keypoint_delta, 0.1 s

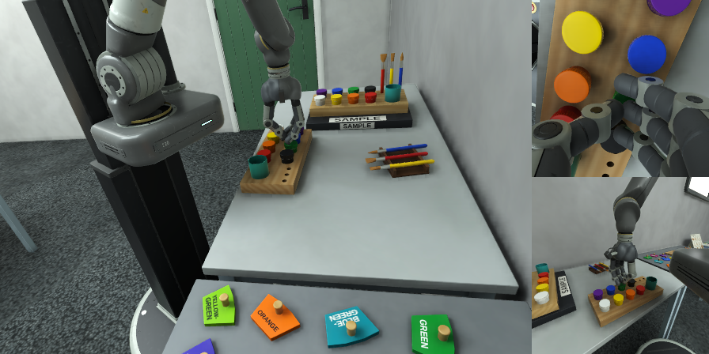R -1 435 924, -1 100 0, 100 1 -1, 0, tips 0 -8 175, 30 2 176, 0 11 179, -30 4 177. Base. Camera 530, -8 53 84, 99 14 0

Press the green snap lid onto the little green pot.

R511507497500500500500500500t500505498i500500500m500494498r500500500 B500500500
